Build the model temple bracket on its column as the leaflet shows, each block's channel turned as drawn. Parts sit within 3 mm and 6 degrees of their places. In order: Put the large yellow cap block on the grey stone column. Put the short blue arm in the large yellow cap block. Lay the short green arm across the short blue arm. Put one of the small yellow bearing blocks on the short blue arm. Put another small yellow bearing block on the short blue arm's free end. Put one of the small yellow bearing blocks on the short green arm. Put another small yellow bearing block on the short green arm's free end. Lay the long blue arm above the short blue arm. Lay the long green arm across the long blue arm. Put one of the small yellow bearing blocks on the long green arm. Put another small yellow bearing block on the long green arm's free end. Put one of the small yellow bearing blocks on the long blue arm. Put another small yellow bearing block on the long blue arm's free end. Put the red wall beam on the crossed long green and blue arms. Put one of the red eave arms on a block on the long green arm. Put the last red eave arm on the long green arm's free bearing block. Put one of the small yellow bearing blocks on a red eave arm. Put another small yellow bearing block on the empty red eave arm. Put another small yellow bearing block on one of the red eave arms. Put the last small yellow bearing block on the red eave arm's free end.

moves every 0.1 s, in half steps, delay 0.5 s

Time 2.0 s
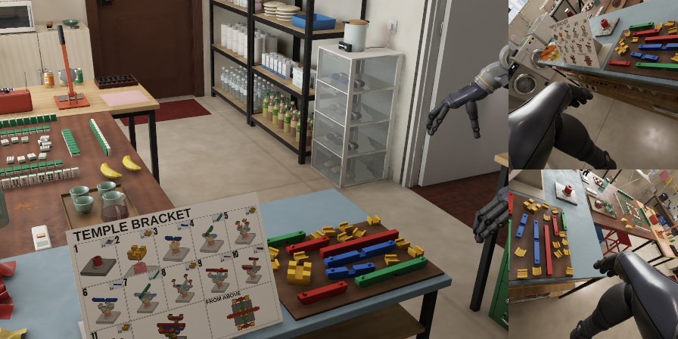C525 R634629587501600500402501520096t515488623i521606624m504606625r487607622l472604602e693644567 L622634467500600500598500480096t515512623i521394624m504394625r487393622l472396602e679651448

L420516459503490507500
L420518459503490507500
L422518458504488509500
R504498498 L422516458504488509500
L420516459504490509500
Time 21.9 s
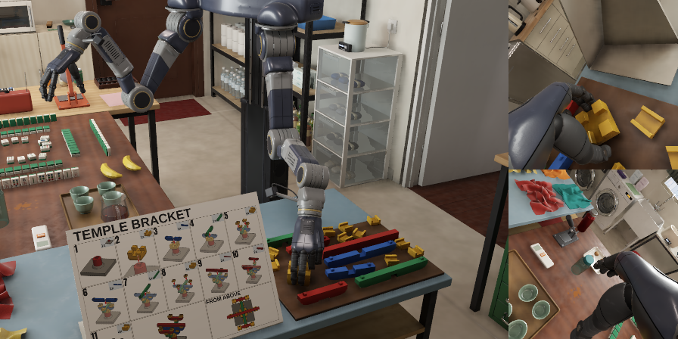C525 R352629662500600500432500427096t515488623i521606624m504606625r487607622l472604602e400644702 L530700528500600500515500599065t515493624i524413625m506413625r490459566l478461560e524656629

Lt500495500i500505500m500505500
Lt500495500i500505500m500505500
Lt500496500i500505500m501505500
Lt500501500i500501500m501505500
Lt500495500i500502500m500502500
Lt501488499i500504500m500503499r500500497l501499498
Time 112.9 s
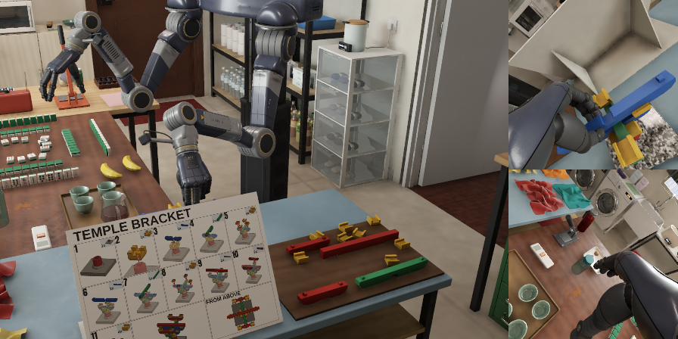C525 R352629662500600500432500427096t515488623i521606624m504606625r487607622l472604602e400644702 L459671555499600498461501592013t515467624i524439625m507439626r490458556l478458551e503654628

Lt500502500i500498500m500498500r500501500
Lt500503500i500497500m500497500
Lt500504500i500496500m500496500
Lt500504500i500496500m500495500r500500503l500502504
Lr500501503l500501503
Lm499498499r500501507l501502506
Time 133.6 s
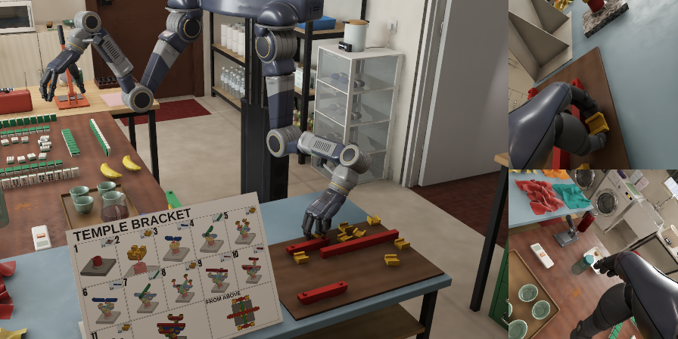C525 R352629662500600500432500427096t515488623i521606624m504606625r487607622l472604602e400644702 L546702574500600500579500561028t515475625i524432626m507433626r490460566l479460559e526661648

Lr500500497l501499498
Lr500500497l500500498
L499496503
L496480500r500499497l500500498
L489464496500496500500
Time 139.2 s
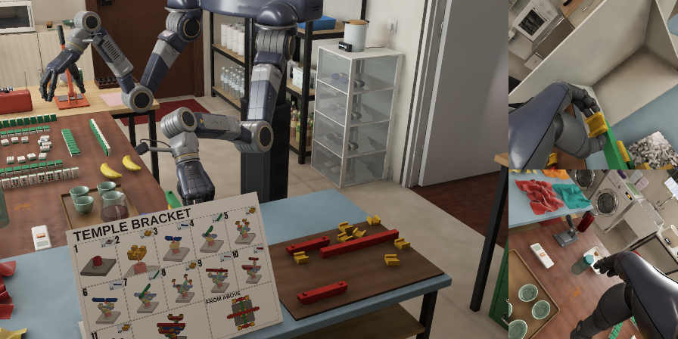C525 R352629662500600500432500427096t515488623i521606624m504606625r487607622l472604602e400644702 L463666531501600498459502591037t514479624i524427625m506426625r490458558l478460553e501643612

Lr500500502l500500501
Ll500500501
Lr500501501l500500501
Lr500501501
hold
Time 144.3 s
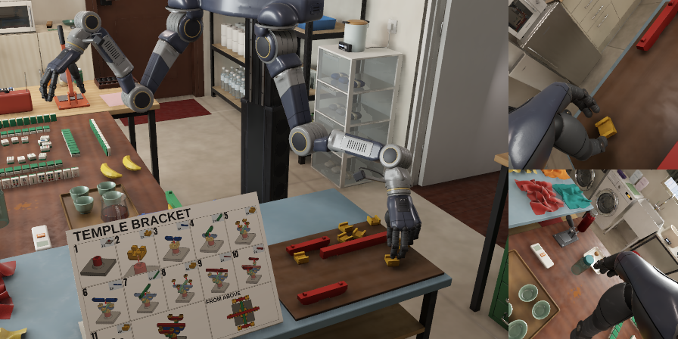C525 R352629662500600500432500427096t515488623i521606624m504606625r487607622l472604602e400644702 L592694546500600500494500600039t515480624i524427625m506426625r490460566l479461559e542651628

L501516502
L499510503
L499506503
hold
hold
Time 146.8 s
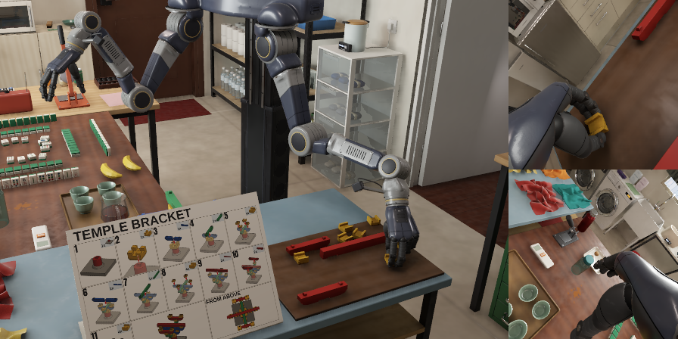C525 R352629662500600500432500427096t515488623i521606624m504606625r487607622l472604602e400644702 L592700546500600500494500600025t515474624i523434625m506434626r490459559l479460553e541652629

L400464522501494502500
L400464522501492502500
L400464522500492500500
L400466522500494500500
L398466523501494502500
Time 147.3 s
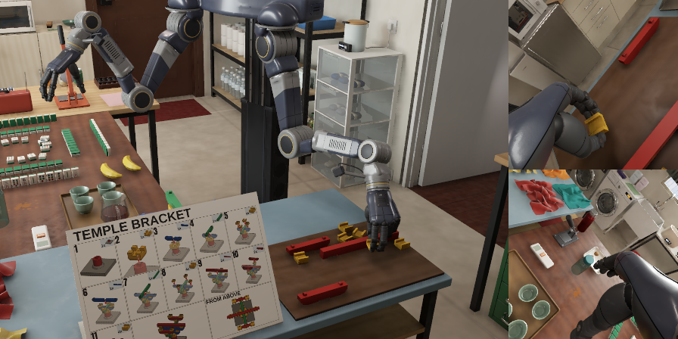C525 R352629662500600500432501427096t515488623i521606624m504606625r487607622l472604602e400644702 L574690549500600500490500600025t515474624i523434625m506434625r490458556l478459551e531658637

L400466522501492502500
L399466520500492500500
L399466520500494500500
L400466522501494502500
L400466522501492502500
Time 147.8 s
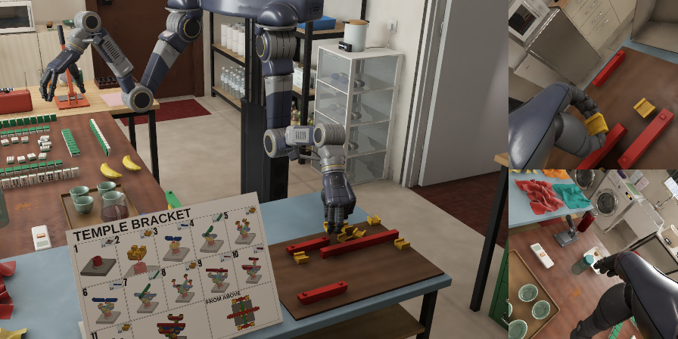C525 R352629662500600500432500427096t515488623i521606624m504606625r487607622l472604602e400644702 L546680555500600499483501599025t515474624i523434625m506434625r490458556l478459551e521661648

L400466522500492500500
L399466520500494500500
L399466520501494502500
L400466522501492502500e493490454
L401466521500492500500e487488446
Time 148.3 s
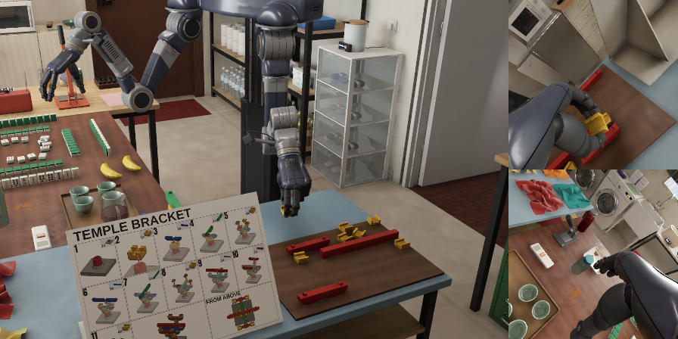C525 R352629662500600500432500427096t515488623i521606624m504606625r487607622l472604602e400644702 L517671560500600499476501597025t515474624i523434625m506434625r490458556l478459551e519662651

L401466521500494500500e475484439
L399466520501494502500
L399466520500492500500t500485497r500499500l500499499
L398470523500492500500
L398476523500494500500e433472463
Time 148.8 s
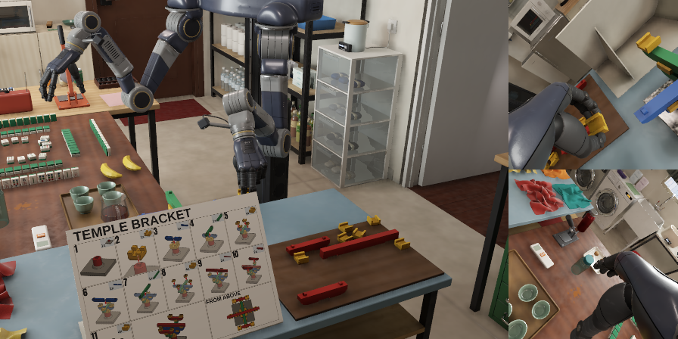C525 R352629662500600500432500427096t515488623i521606624m504606625r487607622l472604602e400644702 L489662565500600499469501595025t515474624i523434625m506434625r490458556l478459551e516660641

L401490521501494502500e425476487
L409504519501494502500e431482505
L430524516498496501500
L454540511498498501500
L480542505501498502500
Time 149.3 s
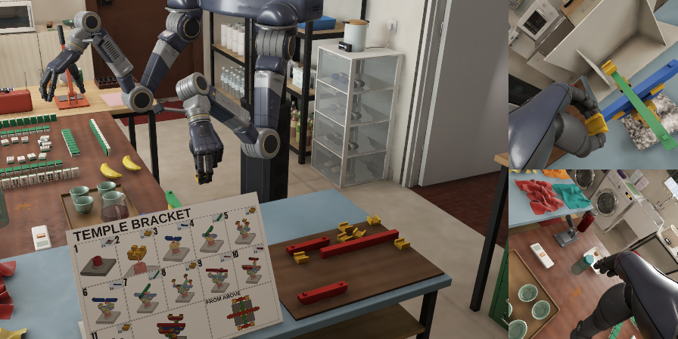C525 R352629662500600500432500427096t515488623i521606624m504606625r487607622l472604602e400644702 L461654571501600498463502593025t514474624i523434625m506434625r490457556l478458551e502653627

L495534503
L501518502
hold
L503498501
hold
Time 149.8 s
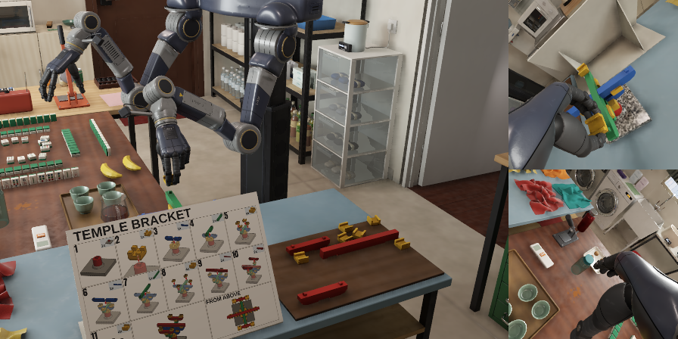C525 R352629662500600500432501427096t515488623i521606624m504606625r487607622l472604602e400644702 L444661574500600498459502591025t514474625i523434625m506434625r490457556l478458550e493651629

hold
hold
L504500500
L506500499
L504498500
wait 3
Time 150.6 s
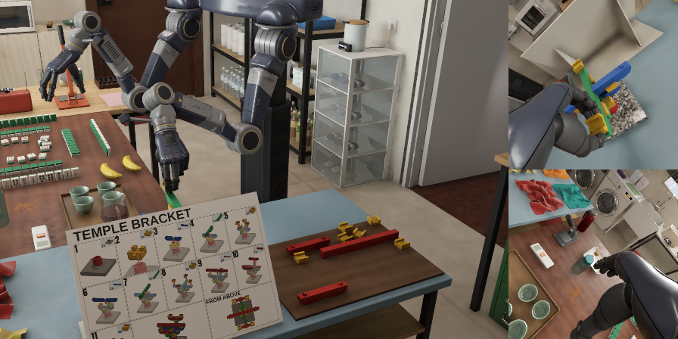C525 R352629662500600500432500427096t515488623i521606624m504606625r487607622l472604602e400644702 L444663574500600499459501591025t514474625i523434625m506434625r490457556l478458550e493652630

L501502502500498500500
L501504502500496500500t502484496
L501504502
L503504501
L503506501
L503506501
L503506501
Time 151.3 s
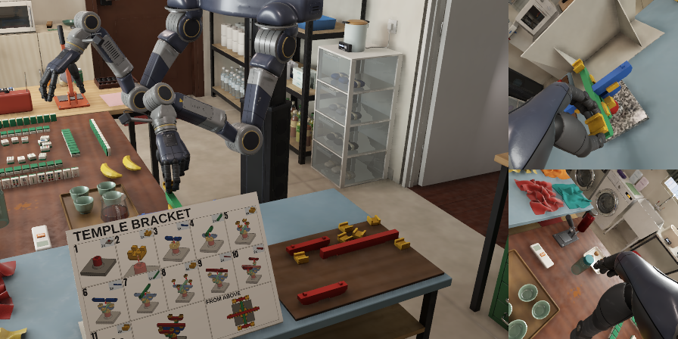C525 R352629662500600500432500427096t515488623i521606624m504606625r487607622l472604602e400644702 L444664574500600499458501591025t514474625i523434625m506434625r490457556l478458550e493652630

L503504501
L503502501
hold
hold
Lt501488497i500506498m500505498
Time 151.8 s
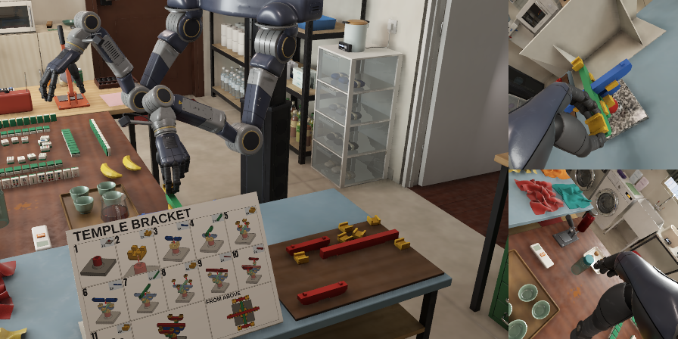C525 R352629662500600500432500427096t515488623i521606624m504606625r487607622l472604602e400644702 L444665574500600499457501590025t514474625i523434625m506434625r490457556l478458550e494653631

Lt500496499i500502499m500502499
Lt500501500i500499500m500499500
Lt500502500i499498500m500498500
Lt500503500i500496500m500497500
Lt500504500i500496500m500496500
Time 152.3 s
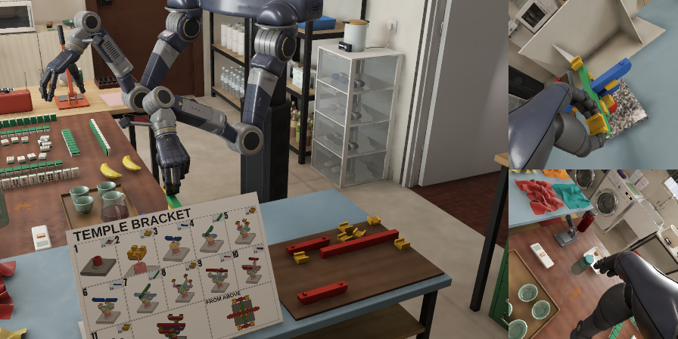C525 R352629662500600500432500427096t515488623i521606624m504606625r487607622l472604602e400644702 L444666574500600499457501590026t514474625i524434625m506434625r490457556l478458550e494653631

Lt501504500i500494500m500495500r500501502l501502504
Li500496500r500502506l500501503
Lr500501504l501502505
Ll500501503
Lr500500502
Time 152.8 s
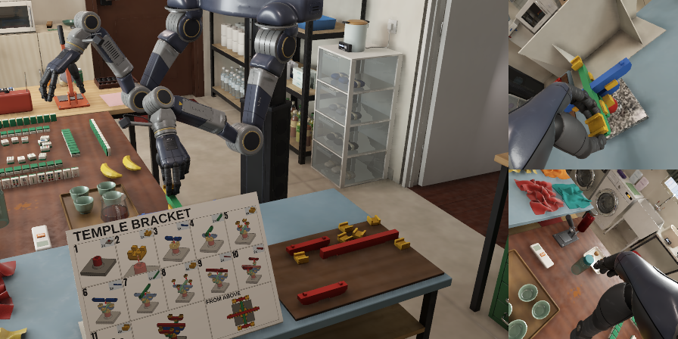C525 R352629662500600500432501427096t515488623i521606624m504606625r487607622l472604602e400644702 L444666574500600499457501590033t514478625i524430625m506430625r490457556l478458550e494653631

Ll500500502
L503494501r500500502
L503478501r500500502l501500502
L507462501500498500500r500500502
L529460506500492500500r500500502l501500502
L554468510500486500500e493508523
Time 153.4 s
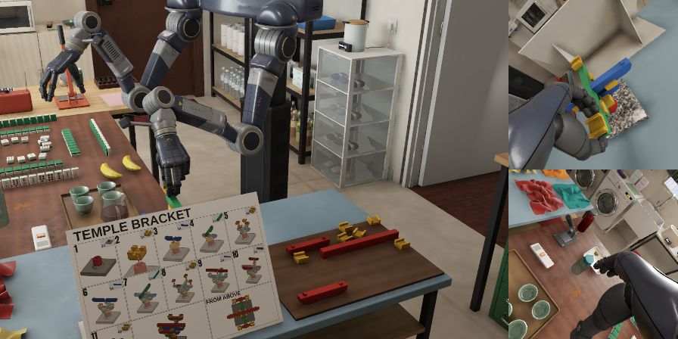C525 R352629662500600500432500427096t515488623i521606624m504606625r487607622l472604602e400644702 L444666574500600499457501590039t515481625i524426625m506426625r490459562l478461556e494653631

L579486513500480500500r500501501e496520555
L595502518500476500500r500501501e506524564
L602512517500474500500e522524554
L604520516499472498500e531522545
L604524516499472498500e539520539
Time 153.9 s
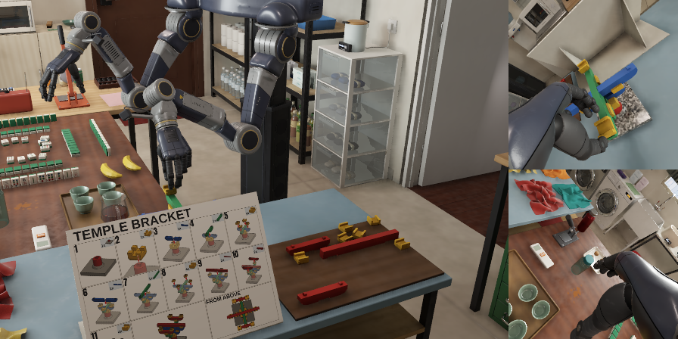C525 R352629662500600500432501427096t515488623i521606624m504606625r487607622l472604602e400644702 L448659574500600498453501588040t515481625i524426625m506426625r490459565l479461559e493653631

L601524516500474500500
L601526516502474499500
L602526517502474499500
L602526517500472500500
L601524516500472500500
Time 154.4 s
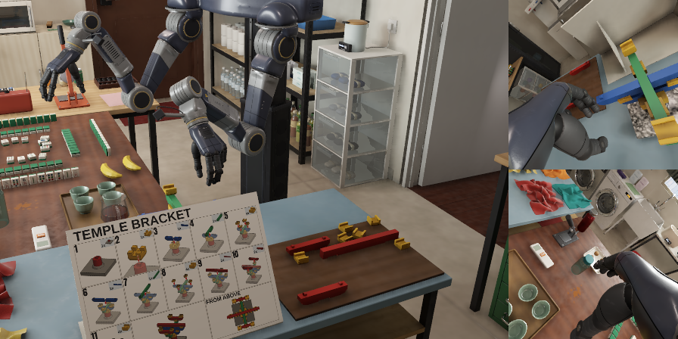C525 R352629662500600500432500427096t515488623i521606624m504606625r487607622l472604602e400644702 L474661579500600498434501575040t515481625i524426625m506426625r490460566l479461560e499659646

L601524516501474497500
L600526518501474497500
L600526518500474500500
L601524516500474500500
L601524516500472500500
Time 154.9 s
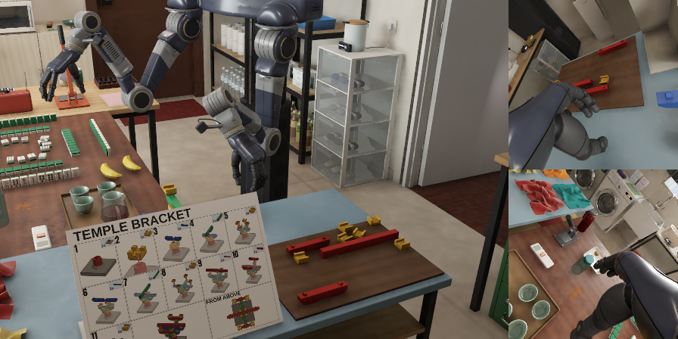C525 R352629662500600500432500427096t515488623i521606624m504606625r487607622l472604602e400644702 L502668583499600499417500556040t515481625i524426625m506426625r490460566l479461560e512662656

L600526518500472500500
L600526518499474498500
L600524518499474498500
L599524516500474500500
L601524516500474500500
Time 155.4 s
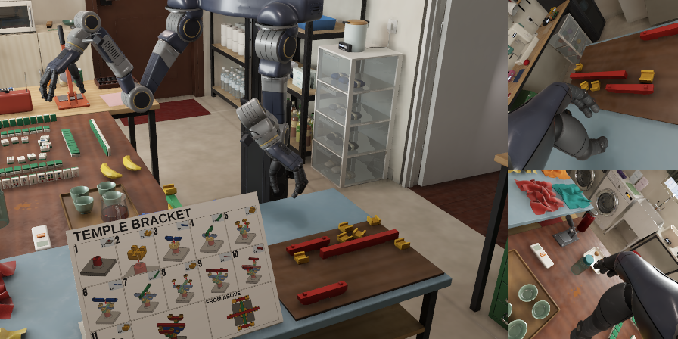C525 R352629662500600500432500427096t515488623i521606624m504606625r487607622l472604602e400644702 L529675588500600500406500534040t515481625i524426625m506426625r490460566l479461560e518662665

L601526516499474498500
L599526516499474498500
L595524516500474500500
L587524514500476500500
L572522512501480497500
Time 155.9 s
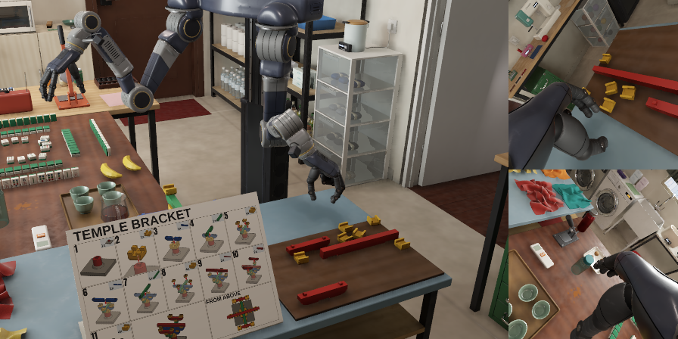C525 R352629662500600500432500427096t515488623i521606624m504606625r487607622l472604602e400644702 L557682592499600500400499509040t515481625i524426625m506426625r490460566l479461560e516662666

L560520509501486497500
L544518508499490498500
L529516506499492498500
L514508502
L505502502
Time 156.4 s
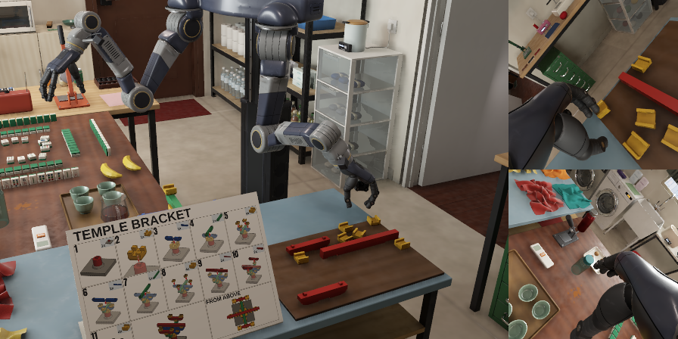C525 R352629662500600500432500427096t515488623i521606624m504606625r487607622l472604602e400644702 L582690597499600500401499485040t515481625i524426625m506426625r490460566l479461560e512662653

hold
hold
hold
hold
L498498501
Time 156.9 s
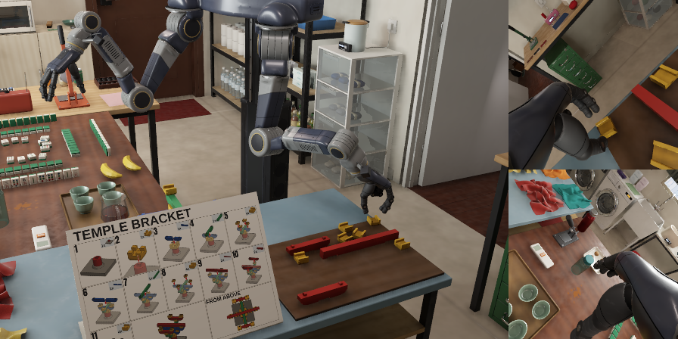C525 R352629662500600500432500427096t515488623i521606624m504606625r487607622l472604602e400644702 L591694598500600500403500477040t515481625i524426625m506426625r490460566l479461560e512661648

hold
L499500503
hold
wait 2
L501508502
L501518502500498500500
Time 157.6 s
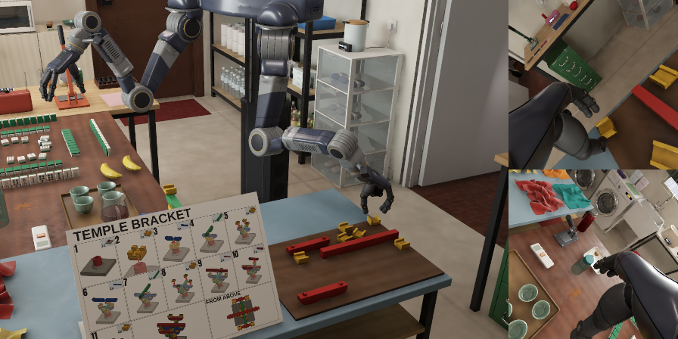C525 R352629662500600500432500427096t515488623i521606624m504606625r487607622l472604602e400644702 L590694598500600500403500478040t515481625i524426625m506426625r490460566l479461560e512661648

L501524502
L502524504
L502522504
L501518502
L501512502
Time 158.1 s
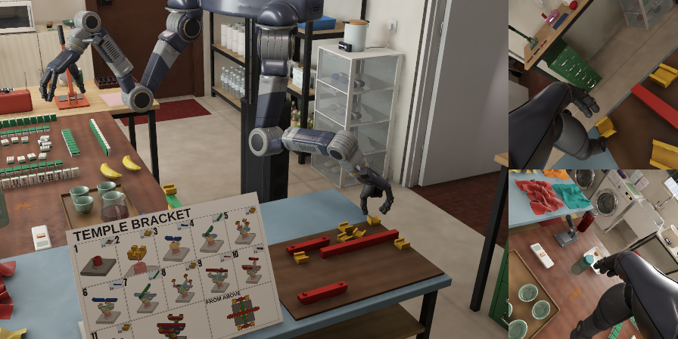C525 R352629662500600500432500427096t515488623i521606624m504606625r487607622l472604602e400644702 L590696598500600500403500477040t515481625i524426625m506426625r490460566l479461560e512661649

L501508502
hold
hold
Lt500495500i500504500m500504500
Lt500494500i500505500m500505500
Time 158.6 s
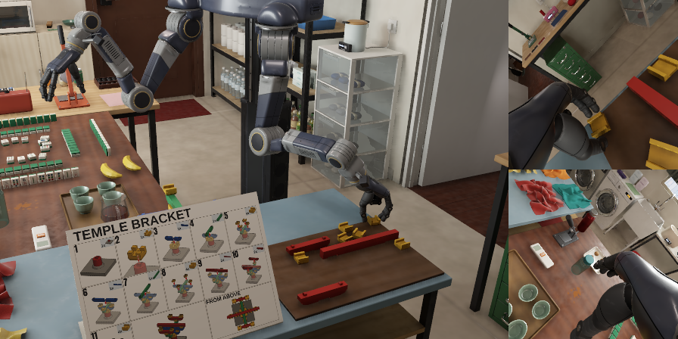C525 R352629662500600500432500427096t515488623i521606624m504606625r487607622l472604602e400644702 L591701598500600500403500477040t515481625i524426625m506426625r490460566l479461560e512662650

Lm500505500
Lt500495500i500505500m500505500
Lt500495500i500505500m500505500
Lt499500500i500505500m500501500
Lt500494498i500502499m500502499
Lt501487497i499503499m500505498r500500497l500500497
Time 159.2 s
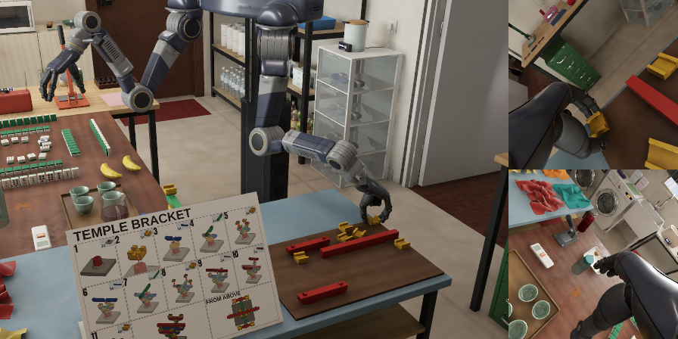C525 R352629662500600500432500427096t515488623i521606624m504606625r487607622l472604602e400644702 L591702598500600500403500477031t515476625i524430625m506430625r490460566l479461560e512662650

Lt502482495i499505498m500507497
Li499507498r500500497
Li499508498m499509497r500500497l501499498
Ll501499498
Lr500500497l501499498
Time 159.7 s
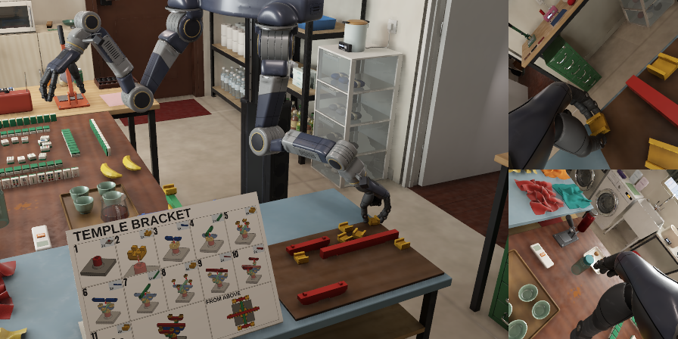C525 R352629662500600500432500427096t515488623i521606624m504606625r487607622l472604602e400644702 L591702598500600500403500477027t515475624i524433625m506433625r490460566l479461559e512662650

L500496500r500500497l500500498
L500478500
L496460500500502500500m500508497r500499497l500500498
L477450493500506500500
L455448486500512500500
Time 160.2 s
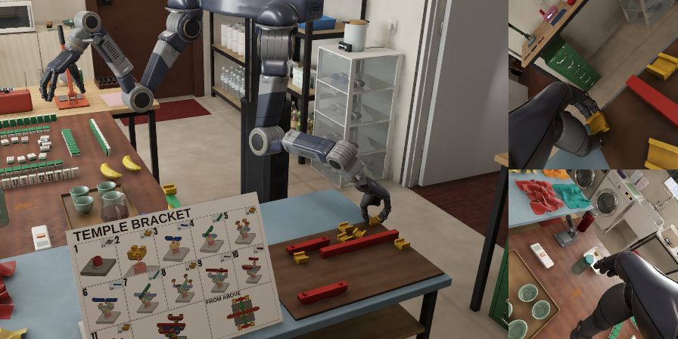C525 R352629662500600500432500427096t515488623i521606624m504606625r487607622l472604602e400644702 L591702598500600500403500477025t515473624i523433625m506433625r490460561l479460555e512662650

L434450479500516500500r500499499l500499499
L417456476501520502500
L408462471501524502500
L405466468501524502500r499499499l500499499
L405470468498524501500
